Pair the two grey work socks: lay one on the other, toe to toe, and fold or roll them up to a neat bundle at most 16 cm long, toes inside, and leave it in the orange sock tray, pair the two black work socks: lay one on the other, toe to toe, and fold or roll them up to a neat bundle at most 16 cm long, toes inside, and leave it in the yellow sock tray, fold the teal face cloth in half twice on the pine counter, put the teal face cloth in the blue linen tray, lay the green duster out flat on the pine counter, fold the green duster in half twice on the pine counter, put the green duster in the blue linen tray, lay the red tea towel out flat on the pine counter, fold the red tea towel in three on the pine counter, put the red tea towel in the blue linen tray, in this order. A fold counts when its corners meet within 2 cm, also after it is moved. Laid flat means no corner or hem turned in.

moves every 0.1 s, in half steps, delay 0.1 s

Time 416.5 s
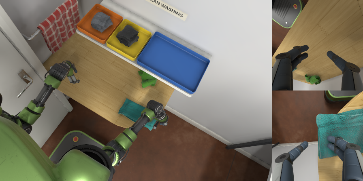C569 R577817318498600501411498546050t500466645i512534646m488534647e506751261 L441789381523597506482498598050t500534645i512467647m488467647e387753287

Ri500497500
Rm500498500
R500502497
hold
Rm500498500
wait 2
R500502497500500503500m500498500
R500502497504500508500i500499501
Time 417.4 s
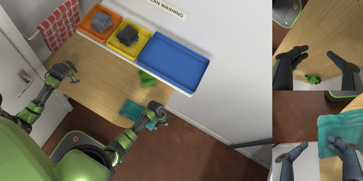C569 R578817317498600501411498546050t500466645i512532646m488533647e506751261 L441789381523597506482498598050t500534645i512467647m488467647e387753287

R503504497509500515500
R503504497511500522500
R503506497514500527500
R503506497518500532500
